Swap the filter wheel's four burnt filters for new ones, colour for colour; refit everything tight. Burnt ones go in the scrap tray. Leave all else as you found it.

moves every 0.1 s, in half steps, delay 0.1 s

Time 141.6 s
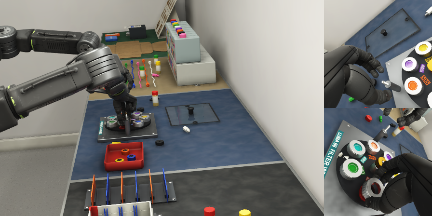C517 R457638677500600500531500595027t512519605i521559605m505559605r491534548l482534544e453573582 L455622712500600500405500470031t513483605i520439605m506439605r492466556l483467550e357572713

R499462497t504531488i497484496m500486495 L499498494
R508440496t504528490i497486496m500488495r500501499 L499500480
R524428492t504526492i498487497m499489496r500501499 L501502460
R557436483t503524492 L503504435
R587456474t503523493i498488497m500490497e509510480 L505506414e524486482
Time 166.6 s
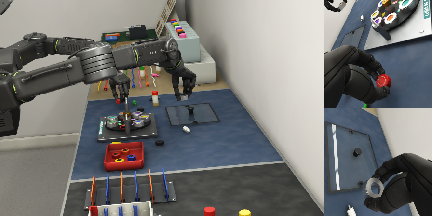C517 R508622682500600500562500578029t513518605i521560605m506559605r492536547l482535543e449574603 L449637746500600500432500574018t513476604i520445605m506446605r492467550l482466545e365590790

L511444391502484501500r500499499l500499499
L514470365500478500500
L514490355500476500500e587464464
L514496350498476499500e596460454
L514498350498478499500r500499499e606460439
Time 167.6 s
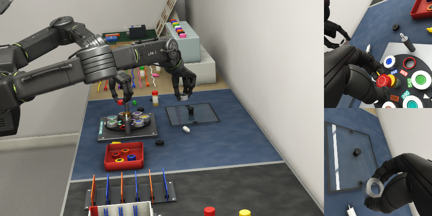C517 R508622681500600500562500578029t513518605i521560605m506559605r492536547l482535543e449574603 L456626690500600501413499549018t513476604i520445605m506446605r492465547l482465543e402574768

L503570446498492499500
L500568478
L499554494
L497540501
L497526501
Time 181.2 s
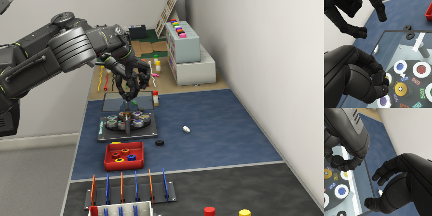C517 R472610673500600500568500573031t512518605i520561605m505561605r492534555l482533550e438560583 L461623691501600500410501543011t512473603i520450604m505449604r492464547l482465542e402570767

hold
hold
hold
hold
L496500499501498496500
L494504498500494493500
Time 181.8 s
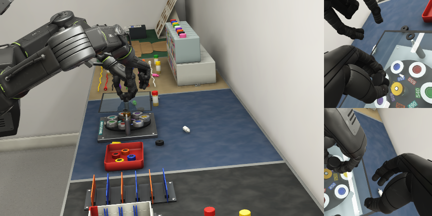C517 R472610673500600500568500573031t512518605i520561605m505561605r492534555l482533550e437559583 L460623691500600500410500543011t512473603i520450604m505449604r492464547l482465542e401569766

L496508499500494493500
L497510501
L497508501
L497506501
L498506499
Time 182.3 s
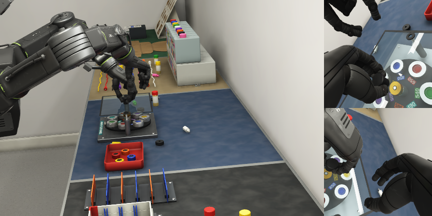C517 R472610673500600500568500573031t512518605i520561605m505561605r492534555l482533550e437559583 L459625691504600500409503541011t512473603i520450604m505449604r492464547l482465542e401570767

L498506499
L498506499
L497506501
L496508499
L497510501
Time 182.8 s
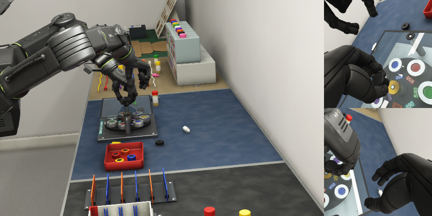C517 R472610673500600500568500573031t512518605i520561605m505561605r492534555l482533550e437559583 L459627691504600500409503541011t512473603i520450604m505449604r492464547l482465542e402571767

L498510499
L498510499
L498510499
L497508501
L497504501
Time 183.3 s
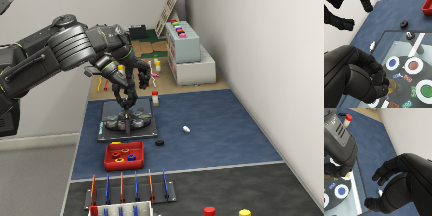C517 R472610673500600500568500573031t512518605i520561605m505561605r492534555l482533550e437559583 L459630691504600500409503541011t512473603i520450604m505449604r492464547l482465542e402573767

hold
hold
R507510483500490500500t500498500i500502500m500502500 L497500501t501493499i499505499m500504499
R516520462500480500500 L498500499498498499500t500498500i500502500m500501500
R528536437500466500500i500501500 L498500499500496500500t500501500i500499500m500499500
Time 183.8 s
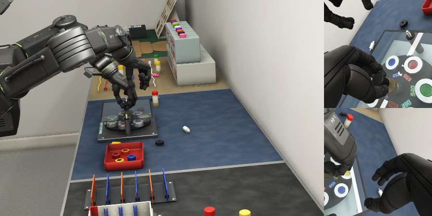C517 R472611672500600500566500575032t512517605i520562605m505562605r492534555l482533550e437559582 L459630691504600500409503540012t512474604i520450605m505449605r492464547l482465542e403573767

R537546416500454500500 L498500499500496500500i500498500
R547558399500442500500 L498500499500496500500t500501500i500498500m500498500
R551564389500438500500 L498496499500496500500t500502500i500497500m500497500
R545572398500442500500e490572457 L498480499t500506500i500493500m500492500r500501501l500500501
R536574418501452498500e497554479 L498462506500498500500t501508500i500492500m500491500r500503503l501502502
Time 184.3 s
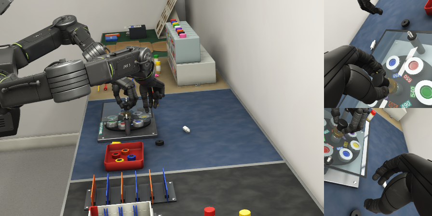C517 R482623651499600500532500595034t512516605i520563605m505563605r492534555l482533550e436575568 L459630691504600500407504538018t511476604i520446605m505446605r492464547l482465542e403573767

R521568451501470498500 L501450530500492500500i500493500r500500504l500501503
R507554478 L505450561500482500500r500501503l501502504
R501532496498494499500 L511462594499472502500r500500505l500501505e451486537
R497514501 L513480620501464503500t500501501
L516492634499460504500r500500504
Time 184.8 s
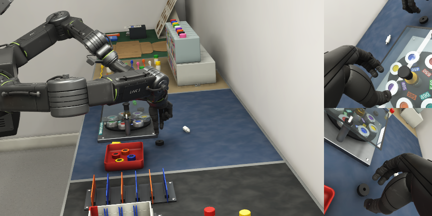C517 R486636642500600501514499599034t512516605i520563605m505563605r492534555l482533550e435584565 L461621703503600500403503526033t512484604i520438605m505438605r492466553l482468548e397570771

L516500637499458504500m500499500l500500501
L517510635501458503500
L514526625501460503500e462520528
L511552594501470503500
L505572557502482501500
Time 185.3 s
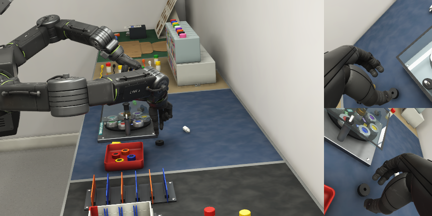C517 R486636643500600500514500599034t512516605i520563605m505563605r492534555l482533550e435584565 L465623732500600500400500494034t512484605i520438605m505437605r492466556l482468550e384573780

L503572524
L500556507
L497532501
L496514499
hold
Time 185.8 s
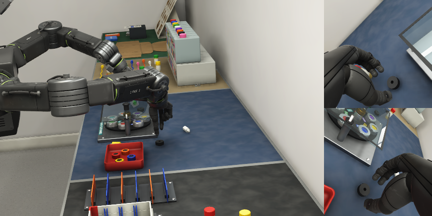C517 R486636643500600500514500599034t512516605i520563605m505563605r492534555l482533550e435584565 L466636737500600500401500489034t512484605i520438605m505437605r492466556l482468550e384579782

L498500499
hold
R499502502 L500502500
R500516510 L509516501
R501532520 L517532500
R501544520 L517544500
R500546514 L512546501e521514490
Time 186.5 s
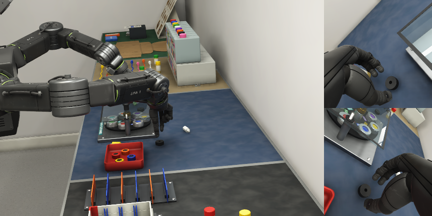C517 R486639644500600500514500599034t512516605i520563605m505563605r492534555l482533550e436585566 L467639737500600501401500489034t512484605i520438605m505437605r492466556l482468550e386581781

R498540506 L503538499
R496528502 L498528499
R496516499 L497516498
hold
hold
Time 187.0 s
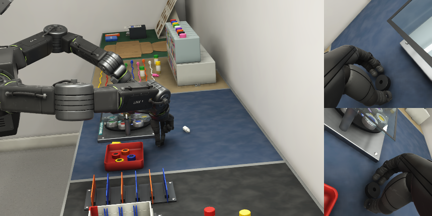C517 R486647646500600500514500599034t512516605i520563605m505563605r492534555l482533550e438589568 L469647737500600501401500489034t512484605i520438605m505437605r492466556l482468550e388583781

hold
R498482499
R499462502
R499436502
R499418509e502464508
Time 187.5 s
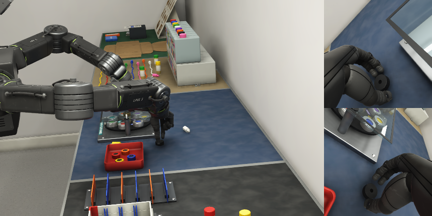C517 R487644646500600500514500599034t512516605i520563605m505563605r492534555l482533550e438588568 L469648737500600501401500489034t512484605i520438605m505437605r492466556l482468550e388583781

R505414535
R513428567
R517476586
R516526588
R509564562
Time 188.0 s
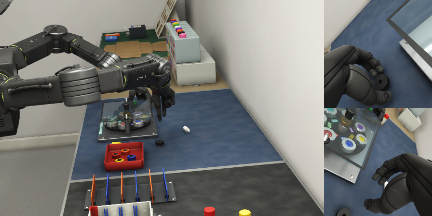C517 R489631658500600500514500599034t512516605i520563605m505563605r492534555l482533550e441581575 L469648737500600501401500489034t512484605i520438605m505437605r492466556l482468550e388583781

R503574531e519528532
R499566509
R498550499
R497538498
R498528499
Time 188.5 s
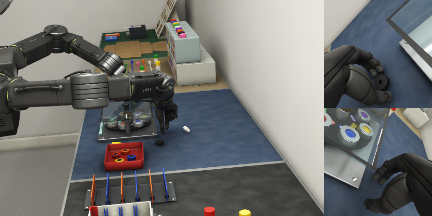C517 R490645664500600500514500599034t512516605i520563605m505563605r492534555l482533550e446586582 L469647737500600501401500489034t512484605i520438605m505437605r492466556l482468550e388583781

R498516499
hold
hold
hold
R498480499
R498462499
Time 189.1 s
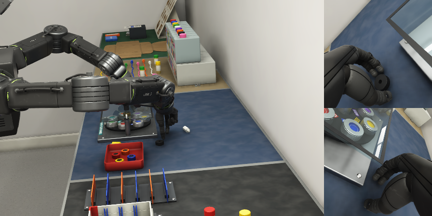C517 R490648664500600500514500599034t512516605i520563605m505563605r492534555l482533550e446588582 L469648737500600500401500489034t512484605i520438605m505437605r492466556l482468550e388583781

R497436498
R495420489e491462492
R490414464
R484428434
R481476414 L500498500
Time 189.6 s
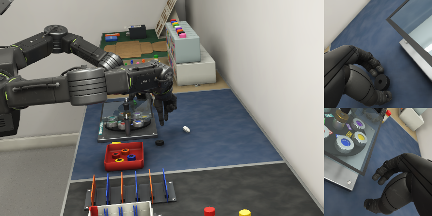C517 R490634662500600500514500599034t512516605i520563605m505563605r492534555l482533550e444582579 L469648737500600500401500489034t512484605i520438605m505437605r492466556l482468550e388584781

R479526413
R484564438
R492574468e492528483
R497566491
R497550498
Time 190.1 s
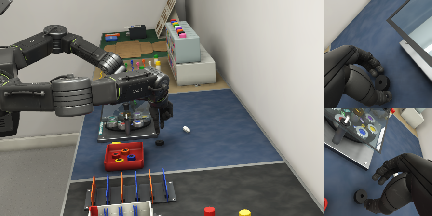C517 R487639646500600500514500599034t512516605i520563605m505563605r492534555l482533550e437586567 L469647737500600501401500489034t512484605i520438605m505437605r492466556l482468550e388584781

R496536499
R496526499
R498514499
hold
hold
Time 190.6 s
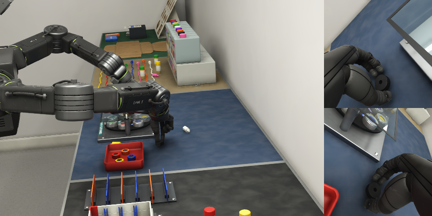C517 R486647646500600500514500599034t512516605i520563605m505563605r492534555l482533550e438589568 L469648737500600501401500489034t512484605i520438605m505437605r492466556l482468550e388583781

hold
Rt500504500i500497500m500497500 Lt500496500i500502501m500502501
Rt500506500i500495500m500495500 Lt500494500i500504501m500504501
Ri500495500 Lt500494500i500505500m500505500
Rt500505500i500495500m500495500 Lt500495500i500507500m500506500
Rt500504500i500495500m500495500 Lt500499500i500502500m500501500
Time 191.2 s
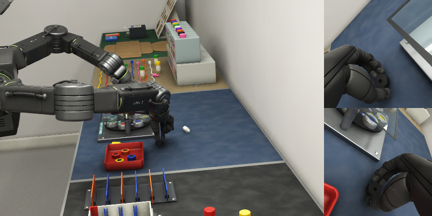C517 R486647646500600500514500599024t512521605i520558605m505558605r492534555l482533550e438589568 L469648737500600501401500489024t512479605i520442606m505441606r492466556l482468550e388583781

Rt501505498i500498499m500498499 Lt501494498i499504499m500503499r500500499
Rt501512496i499495498m500496498r500500498l500500498 Lt501487496i499506498m500505497r500500497l501499498
Rt502518494i499493498m500494497 Lt502482494i499509497m500508496
Ri499492498r500500497l501500498
R497496501i499491498m500493498l501501498 L498496499r500500498l500500498
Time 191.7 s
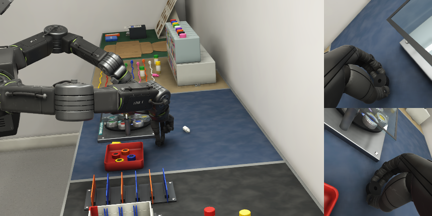C517 R487647646500600500514500599019t513524604i520557605m505556605r492534553l482533548e438589568 L469648737500600501401500489019t513476604i520445605m505444604r492466553l482467548e388583781

R497490501r500500498 L498490499m500508498r500500498
R497474501r500500498l500500498 L498472499r500500498l500500498
R497454501 L496450499r500500498l500500498
R496424502500498500500m499493497r500500498l500500498 L495420497500498500500
R487404508500490500500e499462504 L492400490500492500500r500500498l500499498e492454494
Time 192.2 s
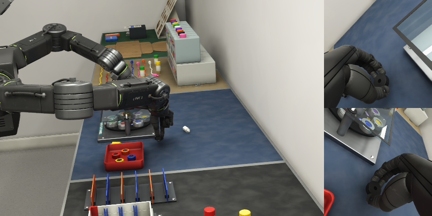C517 R486642646500600500514500599019t513524604i520556605m506556605r492534551l482533545e437587567 L469642737500600501401500489019t513476604i521445605m505444605r492466550l482467545e387582781

R463406526500466500500t501515496r500500498l500501498e508464517 L478398461500470500500e512442479
R438424545500440500500e518476534 L462412428499448502500e535424456
R421454560500420500500e530492549 L452444407500432500500r499499499l500499499e555408429
R415480565500412500500r499501499l500501499e536500561 L450478406500428500500e562398404
R416496564500414500500e536506565 L461504425502442501500e554418409
